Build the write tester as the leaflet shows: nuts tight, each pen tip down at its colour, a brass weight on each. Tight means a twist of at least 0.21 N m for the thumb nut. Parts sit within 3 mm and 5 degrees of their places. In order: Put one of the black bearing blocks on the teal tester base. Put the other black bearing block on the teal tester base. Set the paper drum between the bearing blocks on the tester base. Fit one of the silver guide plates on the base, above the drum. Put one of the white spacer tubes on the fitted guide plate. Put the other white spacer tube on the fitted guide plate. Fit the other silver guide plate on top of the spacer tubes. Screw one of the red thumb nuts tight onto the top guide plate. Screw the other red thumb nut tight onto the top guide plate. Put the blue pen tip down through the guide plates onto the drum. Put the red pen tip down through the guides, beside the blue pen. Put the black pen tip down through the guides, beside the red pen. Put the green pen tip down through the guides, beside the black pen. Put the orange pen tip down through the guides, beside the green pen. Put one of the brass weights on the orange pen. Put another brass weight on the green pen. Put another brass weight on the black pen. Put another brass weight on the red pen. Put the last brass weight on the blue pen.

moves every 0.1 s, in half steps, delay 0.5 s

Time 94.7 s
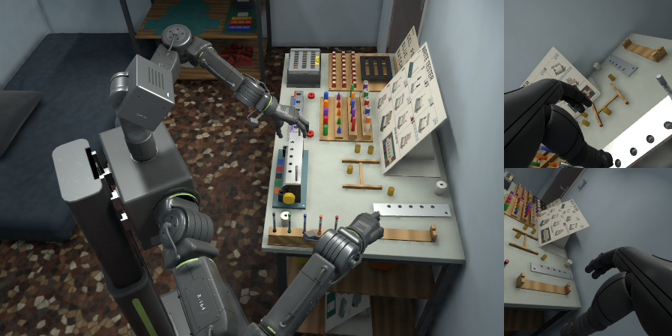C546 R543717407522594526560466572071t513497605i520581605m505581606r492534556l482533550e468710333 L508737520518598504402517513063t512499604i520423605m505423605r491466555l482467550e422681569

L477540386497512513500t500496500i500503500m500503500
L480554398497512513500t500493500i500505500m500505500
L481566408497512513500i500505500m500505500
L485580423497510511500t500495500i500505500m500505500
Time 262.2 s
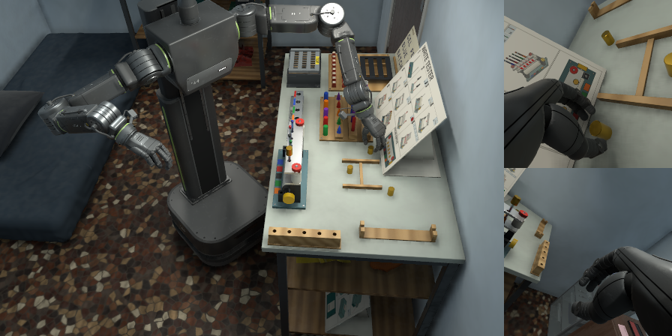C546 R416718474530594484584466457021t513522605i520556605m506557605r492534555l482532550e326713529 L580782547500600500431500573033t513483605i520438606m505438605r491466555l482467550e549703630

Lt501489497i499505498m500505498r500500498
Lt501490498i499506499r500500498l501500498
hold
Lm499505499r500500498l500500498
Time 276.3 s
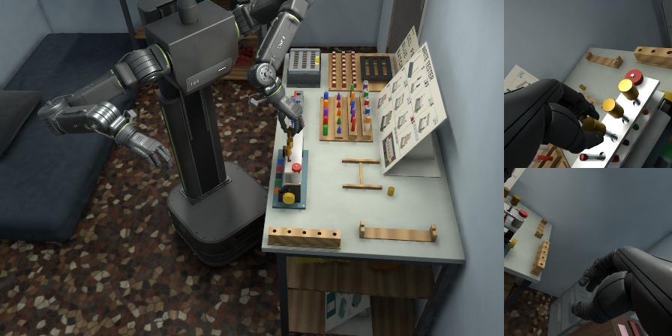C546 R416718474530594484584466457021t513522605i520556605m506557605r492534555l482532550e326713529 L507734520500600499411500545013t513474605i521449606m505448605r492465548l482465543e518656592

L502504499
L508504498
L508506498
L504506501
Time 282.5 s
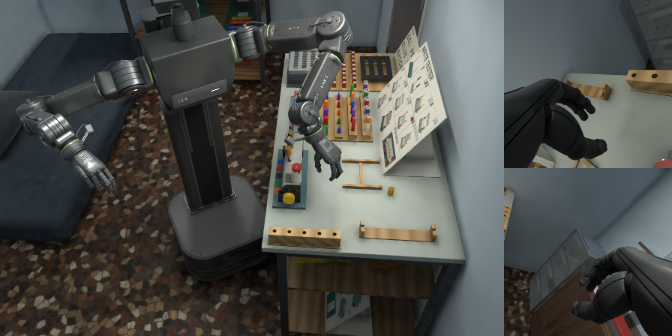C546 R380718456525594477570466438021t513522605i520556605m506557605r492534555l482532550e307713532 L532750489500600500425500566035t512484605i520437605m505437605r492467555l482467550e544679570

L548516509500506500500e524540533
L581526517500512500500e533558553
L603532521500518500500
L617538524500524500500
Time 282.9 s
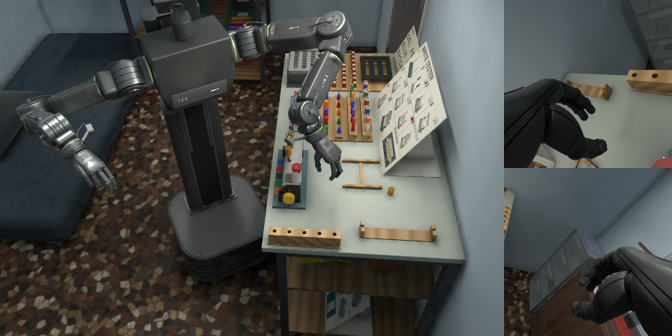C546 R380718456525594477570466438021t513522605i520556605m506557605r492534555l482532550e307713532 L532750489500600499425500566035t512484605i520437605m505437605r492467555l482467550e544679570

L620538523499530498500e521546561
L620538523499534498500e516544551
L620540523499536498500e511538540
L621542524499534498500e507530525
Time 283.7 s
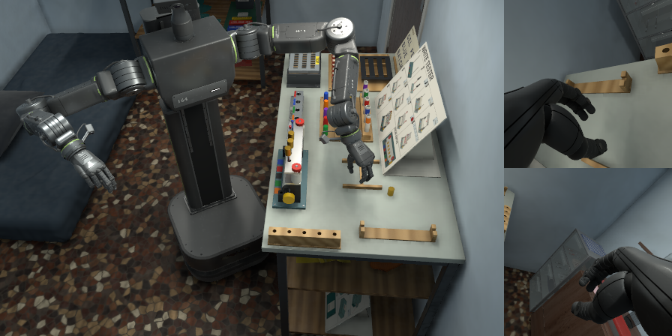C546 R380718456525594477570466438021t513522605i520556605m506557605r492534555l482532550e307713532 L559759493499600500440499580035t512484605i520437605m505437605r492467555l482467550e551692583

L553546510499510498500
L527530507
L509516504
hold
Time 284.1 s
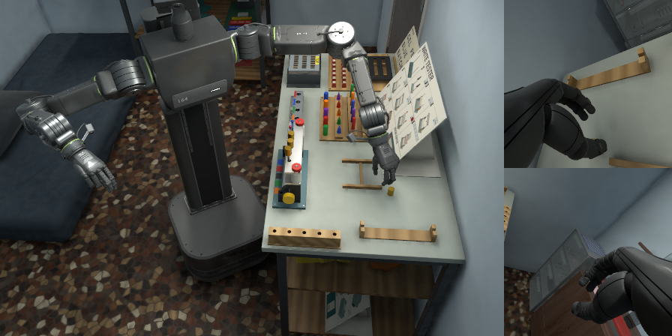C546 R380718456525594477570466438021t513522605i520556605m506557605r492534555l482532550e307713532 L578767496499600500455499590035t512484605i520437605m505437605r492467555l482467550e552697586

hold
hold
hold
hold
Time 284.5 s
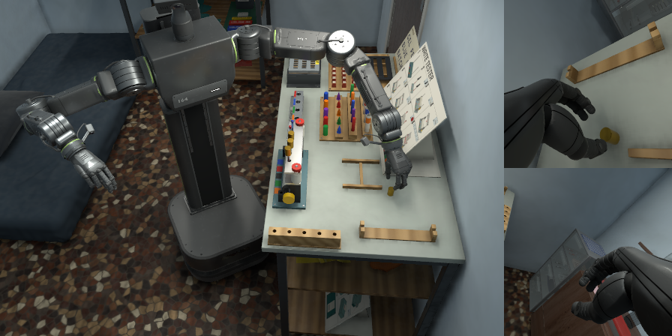C546 R381718456525594477570466438021t513522605i520556605m506557605r492534555l482532550e307713532 L587774498499600500460500592035t512484605i520437605m505437605r492467555l482467550e551702583

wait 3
L499522502
L499542504
L499556504
L499554504t500495500i500503500m500503500
L499538504t500490500i500508500m500508500
L499522502t500486500i500512500m500512500
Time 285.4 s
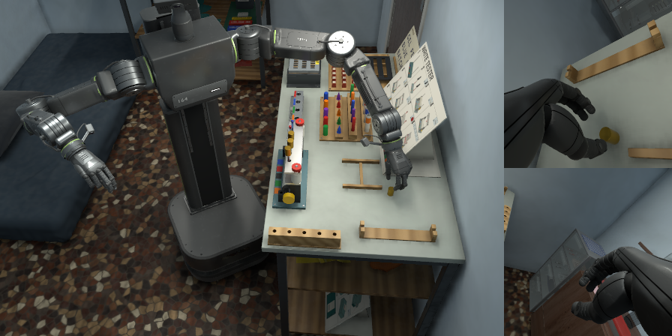C546 R380718456525594477570466438021t513522605i520556605m506557605r492534555l482532550e307713532 L587775498500600500461500592035t512484605i520437605m505437605r492467555l482467550e551703583

L499508502499500498500i500512500m500512500
Li500506500m500506500
Lt500496498i500501499m500501499
Lt501490497i499502499m500503498r500500499l500500499
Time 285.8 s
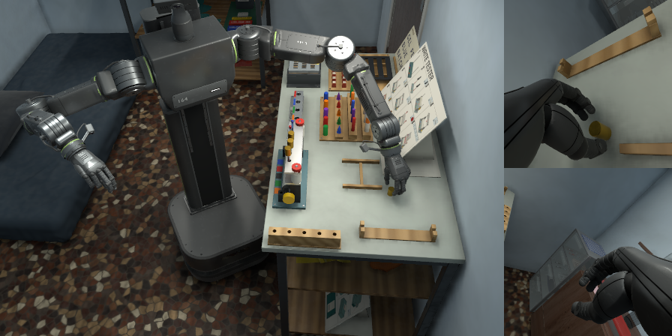C546 R380718456525594477570466438021t513522605i520556605m506557605r492534555l482532550e307713532 L587782498500600500461500592034t512484605i520437605m505438605r492467555l482467550e551707581

Lt501488496i499503498m500504497r500500497l500500498
Li499504499m500505498l501500498
Lt501490497l501500498
Lr500500498l501500498
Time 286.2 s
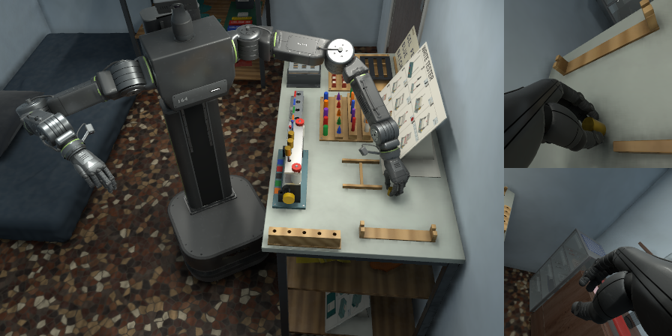C546 R380718456525594477570466438021t513522605i520556605m506557605r492534555l482532550e307713532 L587785498500600500461500592014t512475606i520448606m505448606r492467555l482467550e550708580

L498488501500498500500
L494466500r500500498l500500498
L474444495500494500500e506456513
L443426489500490500500r499500498l500500498e505446519
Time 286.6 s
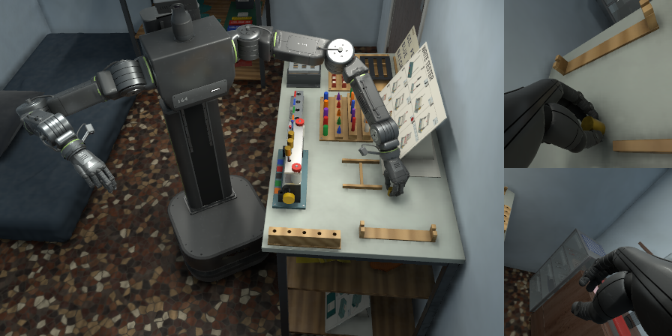C546 R380718456525594477570466438021t513522605i520556605m506557605r492534555l482532550e307713532 L587785498500600500461500592013t513473605i520447605m505447605r492467553l482467548e550708580

L412420483500484500500e506452523
L394418478500478500500e503458518
L385420474498470501500
L380422471498464501500t500491498r500499499l500499499
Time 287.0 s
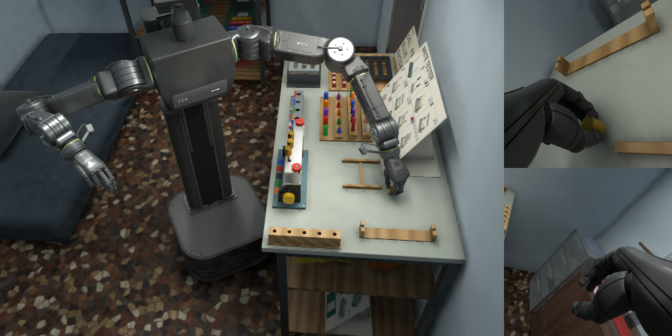C546 R381718456525594477570466438021t513522605i520556605m506557605r492534555l482532550e307713532 L587783498500600500460500592013t513473605i520447606m505446606r492467551l483467546e551707580

L376424472500462500500
L374426471500462500500
L374428473500466500500e482462443
L376430472500472500500e475452434
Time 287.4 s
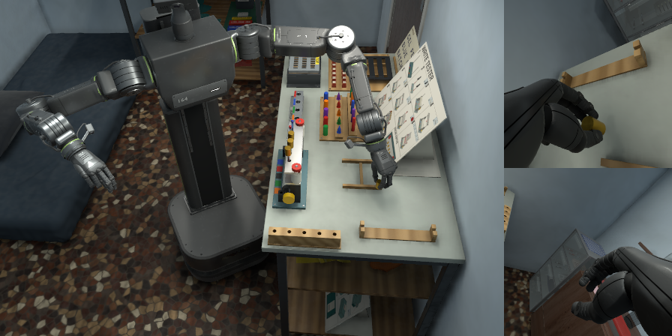C546 R380718456525594477570466438021t513522605i520556605m506557605r492534555l482532550e307713532 L573770495500600501452500588013t513473605i520447606m505446606r492467549l482467544e552699584

L387436475500478500500r500499499l500499500e471450433
L405448481500484500500
L432464488
hold
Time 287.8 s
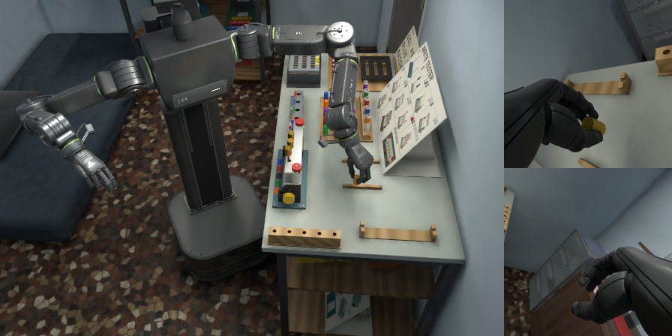C546 R380718456525594477570466438021t513522605i520556605m506557605r492534555l482532550e307713532 L553758490500600500434500575014t513473605i520447606m505447606r492466548l482466544e551694581

hold
L497496503
hold
hold
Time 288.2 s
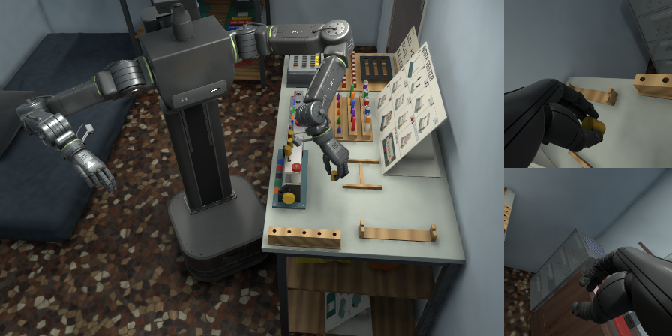C546 R380718456525594477570466438021t513522605i519556605m506557605r492534555l482532550e307713532 L536748486500600499425501567014t512473605i520447606m505447606r492465548l482465544e547687572

B499500501
L501498502 B493505509
B481512522
B468519537
B458525548
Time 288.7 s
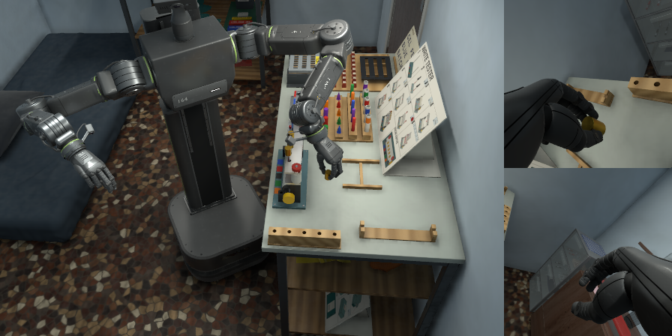C546 R380718456525594477570466438021t513522605i520556605m506557605r492534555l482532550e307713532 L532747485500600500425500566014t512473605i520447606m505447606r492465548l482465544e545685569

B453528554
B453528554
B458524548
B468519538
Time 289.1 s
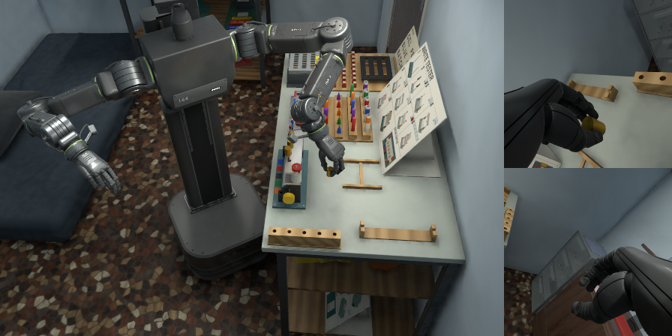C546 R385719457526594479572466440021t513522605i520556605m506557605r492534555l482532550e310713533 L536747491500600500423500564014t513473605i520447606m505447606r492465548l482465544e547685577

B480512524
hold
hold
hold
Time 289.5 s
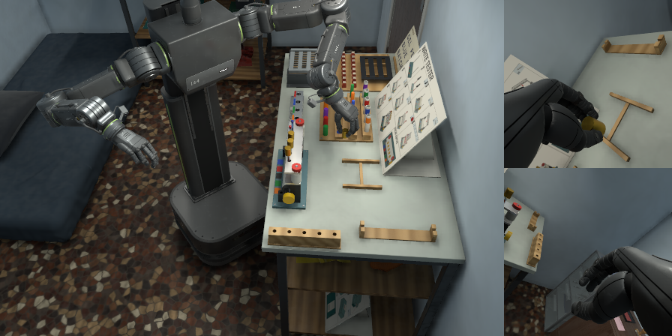C546 R409717479529594482581466452021t513522605i520556605m506557605r492534555l482532550e323713539 L553747535500600499414500551014t512473605i520447606m505447606r492465548l482465544e550685620

hold
L498496509500498500500
hold
hold
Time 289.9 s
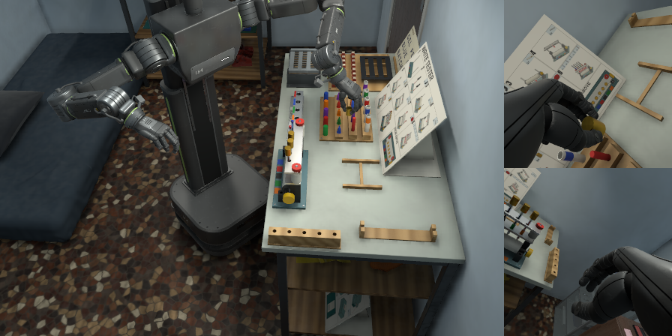C546 R419717489530594484584466458021t513522605i520556605m506557605r492534555l482532550e329713542 L558747557500600499410501544014t512473605i520447606m505447606r492465548l482465544e549685640

hold
L478488487e495488481
L452472476e486466464
L423456463e474442443
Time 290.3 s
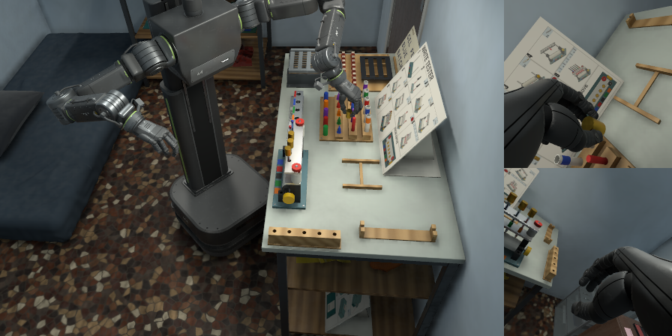C546 R419718487530594485584466458021t513522605i520556605m506557605r492534555l482532550e329713542 L558747555500600500410500544014t512473605i520447606m505447606r492465548l482465544e549685640

L406446453e459422428
L396440446500502500500e444410420
L391440443e433408417
L389438444e423412418
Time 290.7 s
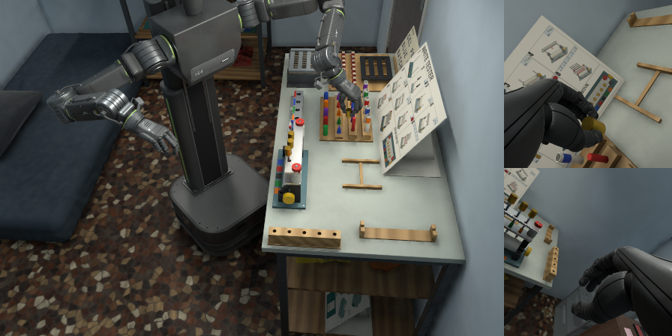C546 R419718488530594485584466458021t513522605i520556605m506557605r492534555l482532550e329713542 L557747555500600500410500544014t512473605i520447606m505447606r492465548l482465544e549685639

L389440444e418422421
L388440442e411430425
L388446442e407442428
L396456446501502502500e418460436
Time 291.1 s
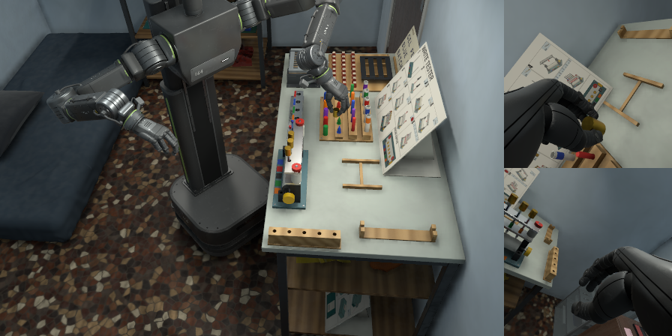C546 R419718488530594484584466458021t513522605i520556605m506557605r492534555l482532550e329713542 L544739548500600500410500544014t512473605i520447606m505447606r492465548l482465544e543674629

L408470453
L435494468
L462514484
L484518496
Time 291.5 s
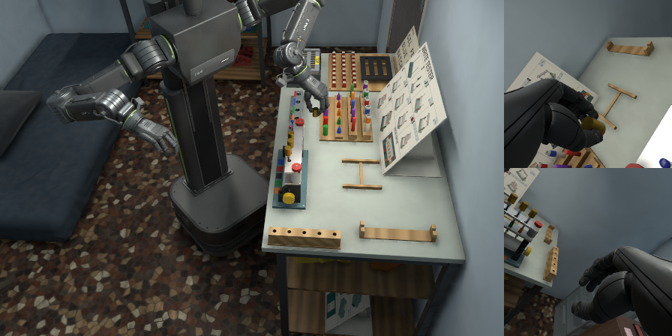C546 R419718488530594485584466458021t513522605i520556605m506557605r492534555l482532550e329713542 L525729538500600500410500544014t512473605i520447606m505447606r492465548l482465544e530660616

hold
hold
hold
hold
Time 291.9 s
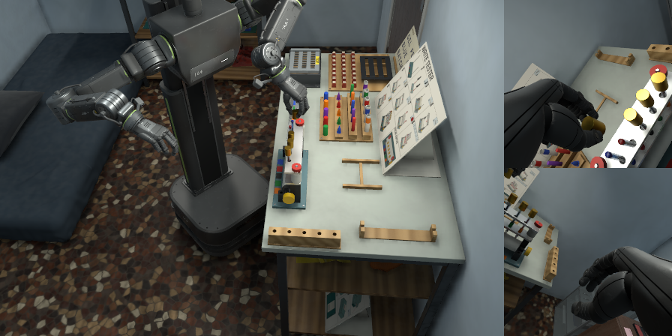C546 R418718488530594485584466458021t513522605i520556605m506557605r492534555l482532550e329713542 L510724529500600500411500545014t512473605i520447606m505447606r492465548l482465544e518655606

hold
hold
L504500505
hold
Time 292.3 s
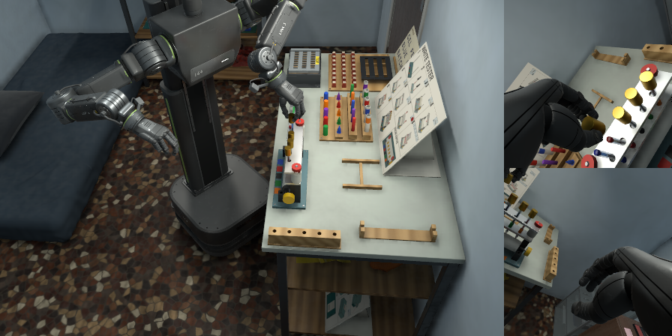C546 R419718488530594485584466458021t513522605i520556605m506557605r492534555l482532550e329713542 L508726528500600500411500545014t512473605i520447606m505447606r492465548l482465544e517656604

hold
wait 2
L498508507498500501500
L495520512499500502500
L496528514
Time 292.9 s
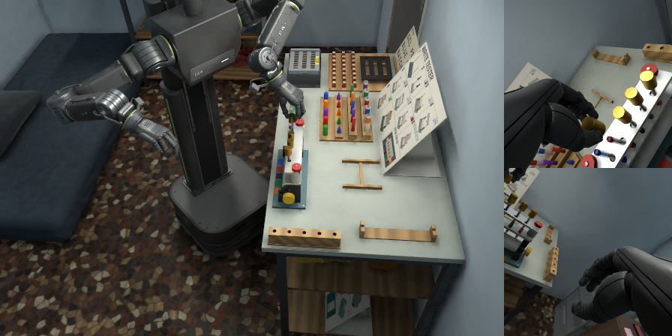C546 R419718488530594485584466458021t513522605i520556605m506557605r492534555l482532550e329713542 L508726529500600500411499545014t512473605i520447606m505447606r492465548l482465544e518656605

L495530512499500504500
L496528509499500502500
L499524504
L507518494
L511512487e496510487
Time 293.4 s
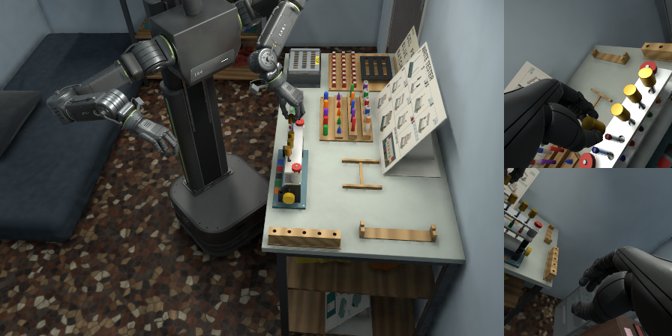C546 R418718488530594485584466458021t513522605i520556605m506557605r492534555l482532550e329713542 L507728529499600500411499545014t512473605i520447606m505447606r492465548l482465544e518657605

L511506487
L505502495
L497502505
L491502511
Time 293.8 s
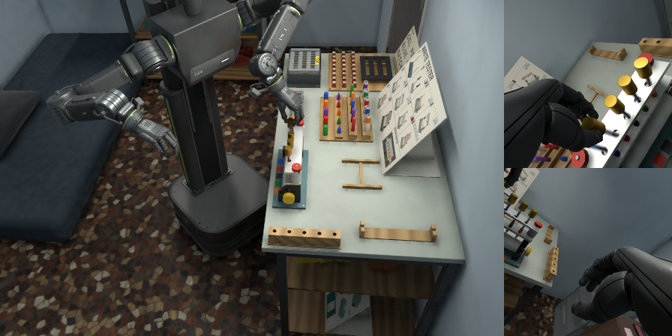C546 R419718488530594485584466458021t513522605i520556605m506557605r492534555l482532550e329713542 L507733530498600499411498545014t512473605i520447606m505447606r492465548l482465544e519658604

L493502510
L496502507
L502504501
L508504498
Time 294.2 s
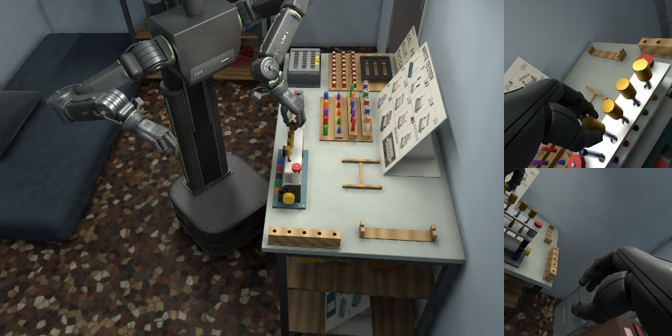C546 R419718488530594485584466458021t513522605i520556605m506557605r492534555l482532550e329713542 L508735528498600500411498545014t512473605i520447606m505447606r492465548l482465544e519660602

L508506498
L504506501
L501506504
L499504504
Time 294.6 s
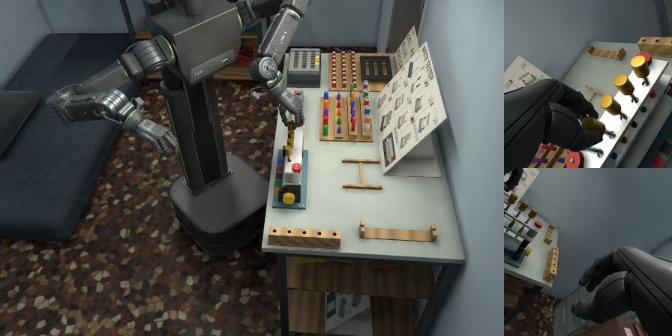C546 R419718488530594485584466458021t513522605i520556605m506557605r492534555l482532550e329713542 L507735529498600499411498545014t512473605i520447606m505447606r492465548l482465544e519659602

L497504505
L499506504t500493498m500504498r500499500
Lt500498500i500501500m500502500
Lt500501500i500499500m500499500r500501500
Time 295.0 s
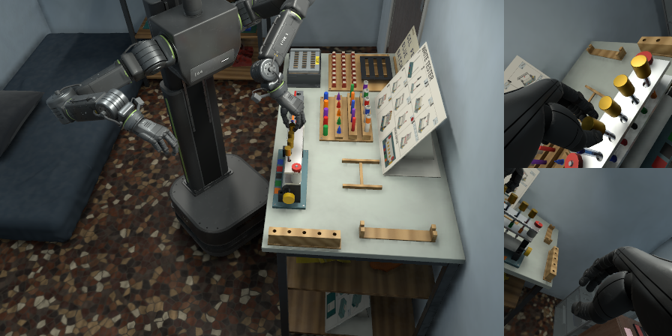C546 R419718488530594485584466458021t513522605i520556605m506557605r492534555l482532550e329713542 L508736528498600499411498545014t512473605i520447606m505447606r492465548l482465544e519660602

Lt500501500i500498500m500498500r500501500
Lt500502500i500498500m500498500
L501494502t500502500i500497500m500497500
L499488502t500506500i500495500m500495500r500500501l500500501
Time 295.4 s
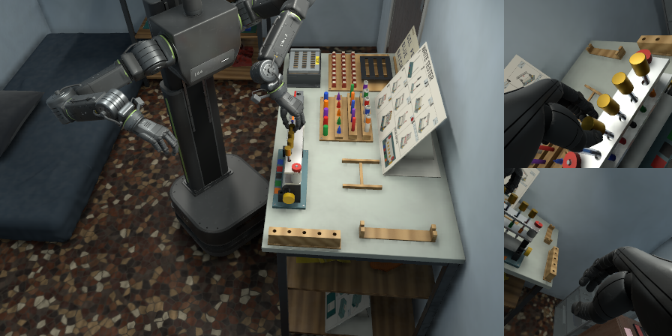C546 R419718488530594485584466458021t513522605i520556605m506557605r492534555l482532550e329713542 L508737529498600499411498545014t512473605i520447606m505447605r492465548l482465544e519661602

L499486502t500508500i500494500m500494500r500501503l501502502
Lt500506500m500496500l501502503
L501496504t500503499r500500505l501502503
Lr500500504
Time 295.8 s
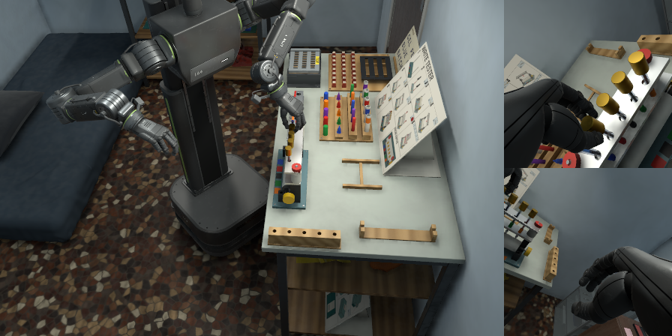C546 R419718488530594485584466458021t513522605i520556605m506557605r492534555l482532550e329713542 L508738529498600499411498545018t512475605i520445606m505444606r492465548l482465544e519661602

Ll500499503
Lr500500502l500499503
L501488504t500501500
L501470504l500500501
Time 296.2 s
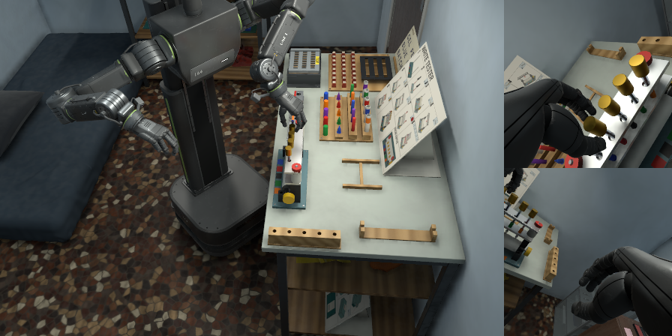C546 R418718488530594485584466458021t513522605i520556605m506557605r492534555l482532550e329713542 L508736529498600499411498545031t512482605i520439606m505439606r492466551l482467546e519660602

L502450508e497476518
L507436517e500470529
L518434536e511466547
L537440565e528466571
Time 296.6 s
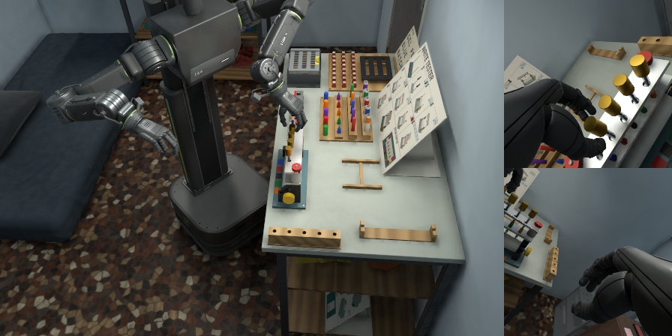C546 R419718488530594485584466458021t513522605i520556605m506557605r492534555l482532550e329713542 L508736529498600499411498545032t512483604i520439606m505439606r492466555l482467550e519660602

L552456591500502500500e545472593
L564474611500504500500e556482613
L571492621500508500500e562496624
L574508625502512499500e562512632
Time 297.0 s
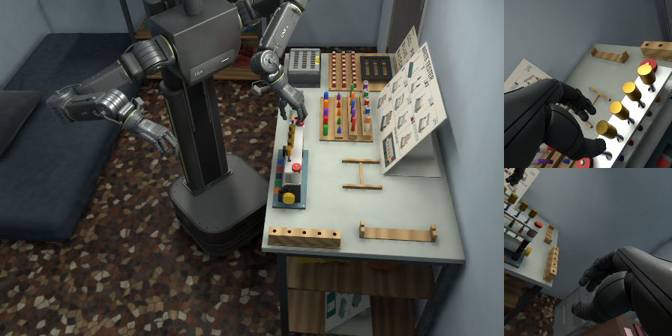C546 R419718488530594485584466458021t513522605i520556605m506557605r492534555l482532550e329713542 L509728530498600499411498545032t512483604i520439606m505439606r492466555l482467550e519657605

L574520625502516499500e561526639
L574526625502518501500e557542644
L574532623502520501500e555562653
L572536623501524502500e553598660
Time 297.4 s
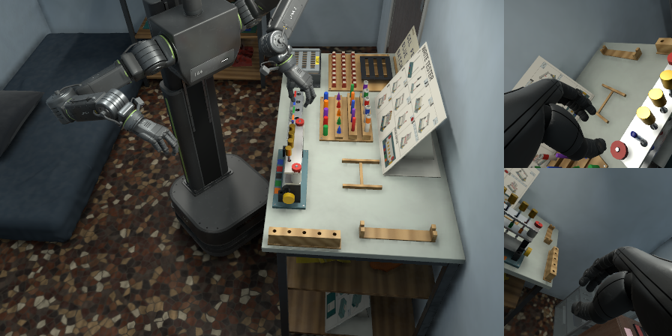C546 R419718488531594485584466458021t513522605i520556605m506557605r492534555l482532550e329713542 L517722544498600499411499546032t512483604i520439606m505439606r492466555l482467550e525652619

L573540621500526500500e546634666
L573542619500526500500e529658664
L574544616503526497500e506666654
L574546616505524495500e480662645
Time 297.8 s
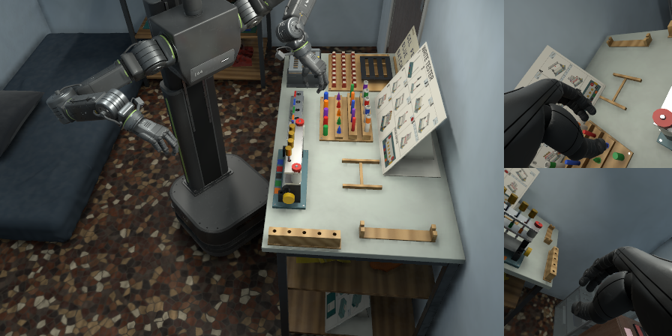C546 R419718488531594485584466458021t513522605i520556605m506557605r492534555l482532550e329713542 L530724564498600499416499554032t512483604i520439606m505439606r492466555l482467550e536655642

L574546616508522492500
L576548616509518489500
L577548613513516486500e439596594
L577550611514514484500e435570580
